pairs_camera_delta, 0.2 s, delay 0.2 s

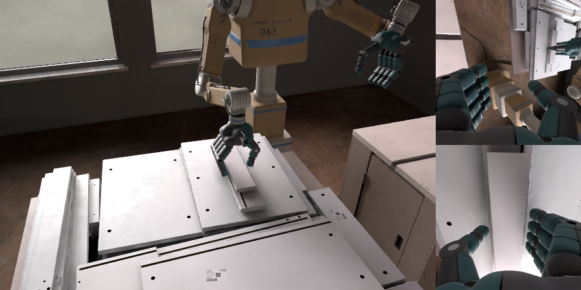R 68 68 1379, -1 86 51, -97 11 -20, 89, tips 0 -59 180, 43 56 183, 14 56 183, -14 56 183, -43 56 183. L 617 -286 1451, -42 88 24, -86 -30 -40, 90, tips 0 59 180, 43 -56 184, 14 -56 184, -14 -56 184, -43 -56 184. Camera 1683, -1 -84 -54

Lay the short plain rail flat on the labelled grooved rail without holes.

R: position x=-2 y=-22 z=-17 rotation rx=-1.0 ry=+0.1 rz=+0.0 grip=+25 thumb thumb_x=+0 thumb_y=-13 thumb_z=+0 index index_x=+0 index_y=+13 index_z=+0 middle middle_x=+0 middle_y=+13 middle_z=+0 ring ring_x=+0 ring_y=+13 ring_z=+0 little little_x=+0 little_y=+13 little_z=+0 | L: position x=+0 y=+0 z=+0 grip=+1 thumb thumb_x=+0 thumb_y=+0 thumb_z=+0 index index_x=+0 index_y=-1 index_z=+0 middle middle_x=+0 middle_y=+0 middle_z=+0 ring ring_x=+0 ring_y=+0 ring_z=+0 little little_x=+0 little_y=+0 little_z=+0
